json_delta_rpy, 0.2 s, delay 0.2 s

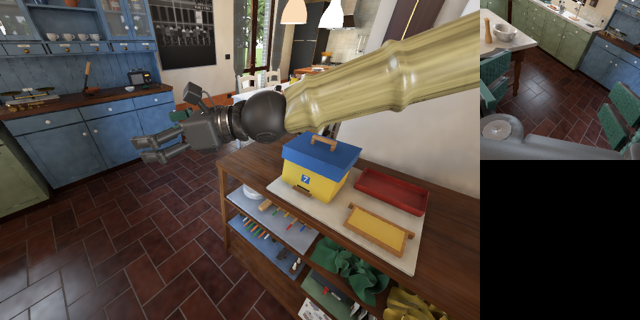R 401 314 372, -12 96 -25, 99 13 3, 112. Base. Camera 133 31 540, 78 29 -55, 35 -94 0

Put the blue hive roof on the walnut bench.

{"arm": {"position": {"x": 13.6, "y": -1.3, "z": -7.1}, "rotation": {"roll": -1.9, "pitch": 0.9, "yaw": -2.6}}}
